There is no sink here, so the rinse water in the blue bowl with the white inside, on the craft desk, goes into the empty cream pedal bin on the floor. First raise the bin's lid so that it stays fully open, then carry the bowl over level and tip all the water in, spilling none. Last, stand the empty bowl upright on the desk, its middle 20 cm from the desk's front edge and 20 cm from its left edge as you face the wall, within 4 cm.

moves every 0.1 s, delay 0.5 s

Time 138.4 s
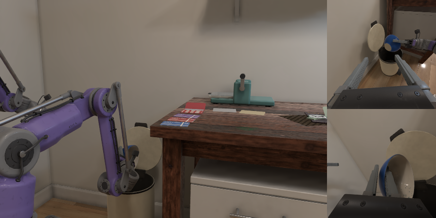C510 R451607561476480595576557532017e447535475 L391580563583549527530500405080e332481473

hold
hold
hold
hold
hold
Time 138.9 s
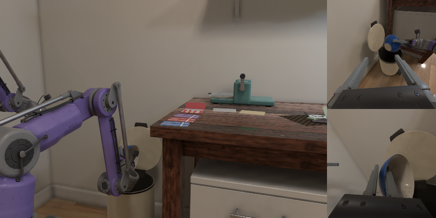C510 R451607561476480595576557532017e447535475 L391580563583549527530500405080e332481473

hold
hold
hold
hold
R499494500500500500500
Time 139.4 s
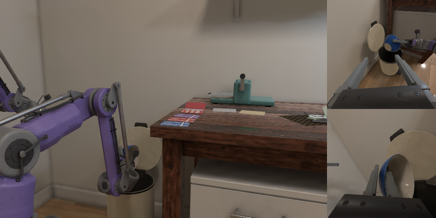C510 R451607561476480595576557532017e447535475 L391580563583549527530500405080e332481473

R499487500499500498500
R498477500497501496500
R498468500496501494500
R498458500495501491500
R498451499493502488500
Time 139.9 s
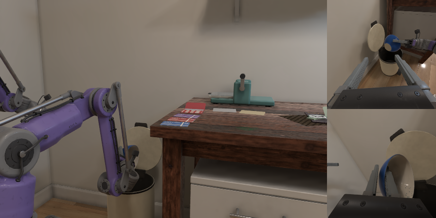C510 R451607561476480595576557532017e447535475 L391580563583549527530500405080e332481473

R499449497491503486500
R500450496491503485500
R502453494491502485500
R504456493491502485500
R507459492491503484500
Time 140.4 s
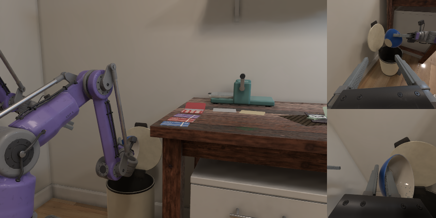C510 R450593561475489596581551527017e443516469 L391580563583549527530500405080e332481473

R509462491490503484500
R511464489490502485500
R514466487491502485500
R517469484491503484500
R519471483490503484500
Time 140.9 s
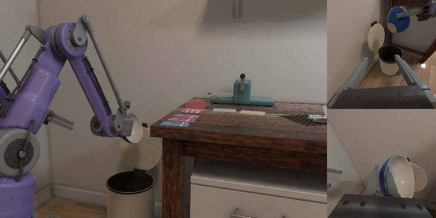C510 R451567558480514597594530515017e429483445 L391580563583549527530500405080e332481473

R522473481490502485500
R525475480491502485500
R529477477491503484500
R531479475490503484500
R534481473490502484500
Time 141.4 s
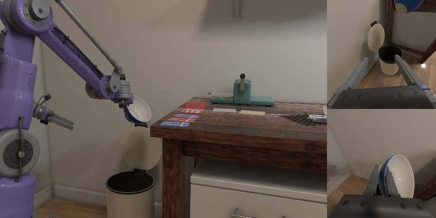C510 R459547551494539592600500506017e412469418 L391580563583549527530500405080e332481473

R538483471490502484500
R541486468490503484500
R543488465490503485500
R545490464491502486500
R546493464492502487500
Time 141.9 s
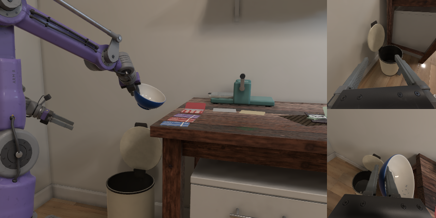C510 R474534538512555583596472505017e405468409 L391580563583549527530500405080e332481473

R545495465493502489500
R544496465495502492500
R543497464497501495500
R543498463
R542500463
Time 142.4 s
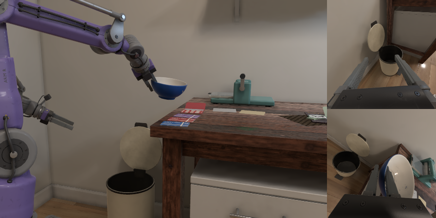C510 R497527520531563571585448508017e400468409 L391580563583549527530500405080e332481473

R541503464
R540508464
R537513464
R529519470
R520523479
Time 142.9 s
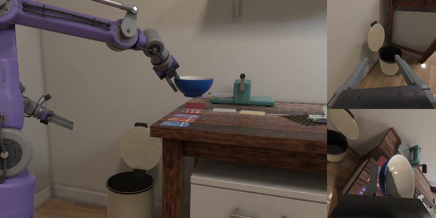C510 R519526503538564567580441511017e403469415 L391580563583549527530500405080e332481473

R510521488
R503517495
R500512499
R499509500
R500505500
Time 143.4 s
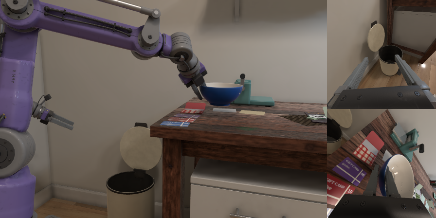C510 R539532484538564567580441510017e416470421 L391580563583549527530500405080e332481473

R500501500
hold
hold
hold
hold
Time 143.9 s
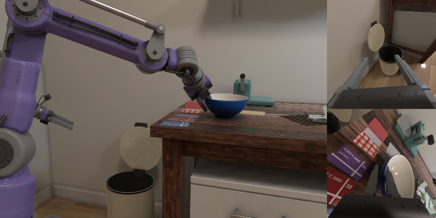C510 R542541481539564566580441510017e420471422 L391580563583549527530500405080e332481473

hold
hold
R500500500500500500517
hold
hold
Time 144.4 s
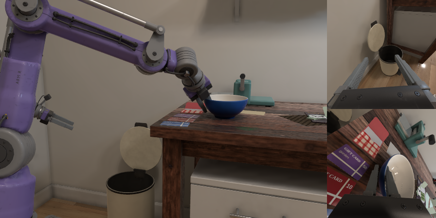C510 R542541481539564566580441510017e420471422 L391580563583549527530500405080e332481473

hold
hold
hold
R499499499
R498497497
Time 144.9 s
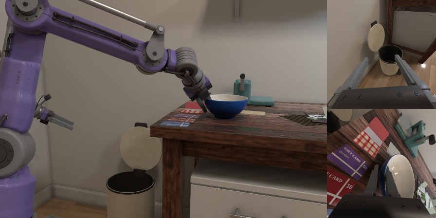C510 R542541481539564566580441511019e420471422 L391580563583549527530500405080e332481473

R496492493
R492485487
R488477481
R487468478
R487462478500500500529
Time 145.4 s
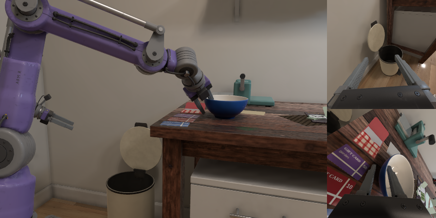C510 R542541481539564566580441510034e419471422 L391580563583549527530500405080e332481473

R488459480
R490460483500500500540
R493465488500500500534
R495472492
R497482495
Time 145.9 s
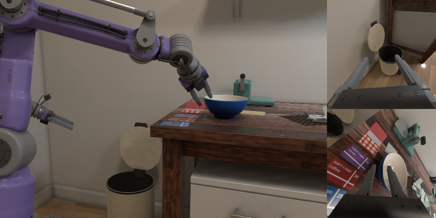C510 R536529472539564566580441510034e409470420 L391580563583549527530500405080e332481473

R498490497
hold
R500499500
hold
hold
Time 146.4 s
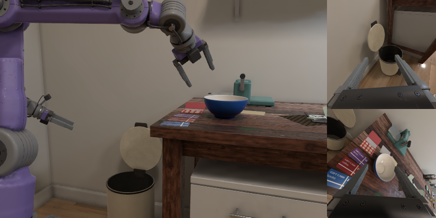C510 R532511465539564566580441511080e404470420 L391580563583549527530500405080e332481473

hold
hold
hold
hold
hold
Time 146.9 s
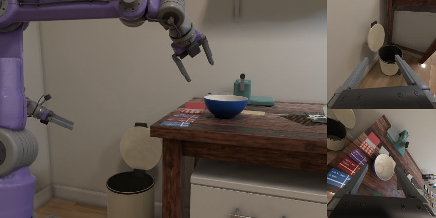C510 R532508464539564566580441511080e403470420 L391580563583549527530500405080e332481473

hold
hold
hold
hold
hold
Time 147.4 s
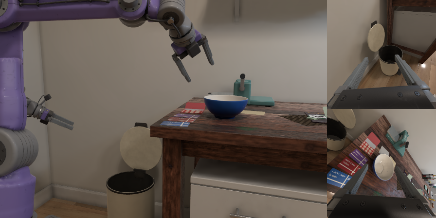C510 R532508464539564566580441511080e403470420 L391580563583549527530500405080e332481473

hold
hold
hold
hold
hold
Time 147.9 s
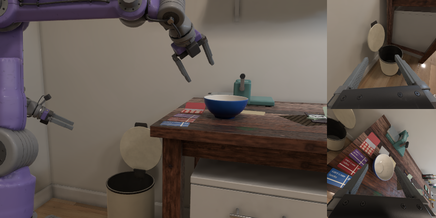C510 R532508464539564566580441511080e403470420 L391580563583549527530500405080e332481473

hold
hold
hold
hold
hold
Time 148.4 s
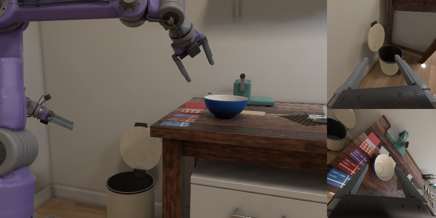C510 R532508464539564566580441511080e403470420 L391580563583549527530500405080e332481473

done
